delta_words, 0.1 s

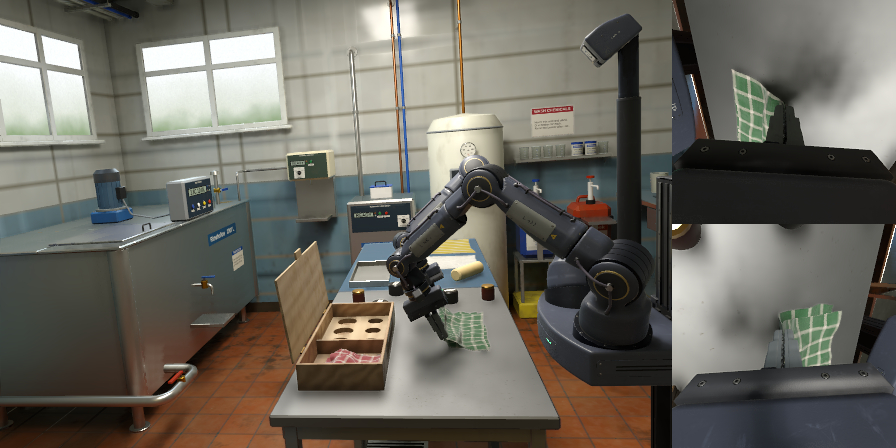R 284 532 1658, 43 90 -7, 89 -43 -14, 2. L 244 533 1400, 43 90 -7, -89 43 14, 2. Base. Camera 1433, -1 15 99, 100 8 0

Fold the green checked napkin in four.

R left 17 down 16 away 3 tipaway 0 close 2 L left 18 down 16 away 3 tipaway 0 close 2 B500500500
